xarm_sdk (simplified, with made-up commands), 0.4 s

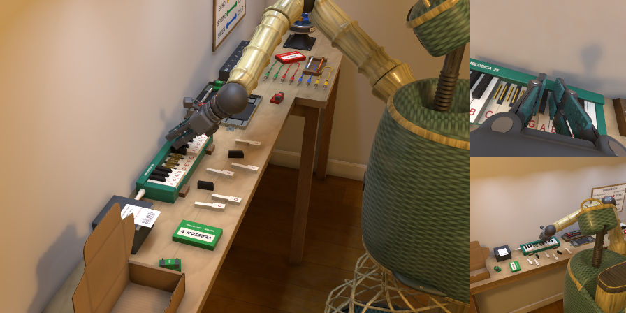R 754 -15 84, 73 -3 -68, -4 -100 0, 17. Camera 240 1367 973, 20 -82 -54, -97 -25 3
arm.set_servo_cartesian([753.5, -15.4, 84.1, 179.9, -46.8, -1.9])
arm.set_gripper_position(130)

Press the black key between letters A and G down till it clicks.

arm.set_servo_cartesian([753.7, -15.7, 88.9, 179.9, -47.3, -1.9])
arm.set_gripper_position(1)
